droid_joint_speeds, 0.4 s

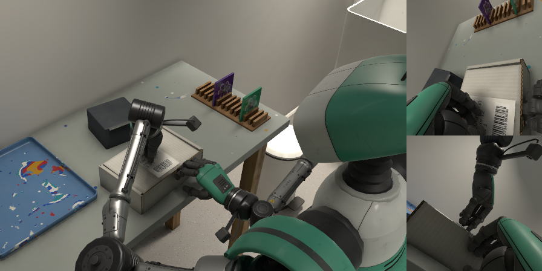R joints 60 38 -100 125 -46 -91 98, 462 -30 890, 81 3 -59, 59 2 81, 20, tips 15 29 124, 21 64 125, 5 64 125, -12 65 121, -27 67 109. L joints 73 25 -59 95 58 -77 10, 550 -1 939, 0 8 -100, -68 73 6, 11, tips 15 -36 125, 21 -66 128, 4 -58 125, -13 -58 122, -28 -60 109. Torso joints 228. Base. Camera -78 607 1732, 47 -61 -63, -74 -66 8

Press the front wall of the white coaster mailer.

[0.00, 0.00, 0.00, 0.00, 0.00, 0.00, 0.00, 0.79, 0.000, 0.000, 0.000, 0.000, 0.000, 0.000, -0.003, 0.004, 0.002, 0.000, 0.000, 0.000, 0.000, 0.000, 0.000, -0.10, 0.12, 0.00, 0.37, -0.06, -0.08, 0.21, 0.93, 0.000, 0.000, 0.000, -0.002, 0.015, -0.006, 0.000, 0.000, 0.000, 0.000, 0.000, 0.000, 0.000, 0.000, 0.000, 0.000, 0.000, 0.000, 0.000]
